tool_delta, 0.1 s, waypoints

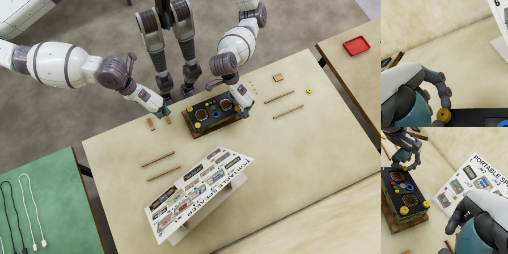R -152 993 395, 0 100 1, 85 1 -53, 15, tips 24 34 133, 26 83 135, 9 55 92. L 197 1111 449, 2 100 -2, -81 2 59, 1, tips 13 -42 133, 38 -73 135, 8 -54 90. Base. Camera 1185, -1 95 31, 100 1 0

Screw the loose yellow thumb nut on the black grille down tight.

R500500500500500500501t500500500i501501500m500499499 L500501499499500500505t496504500i503497500m500500499 B500500500
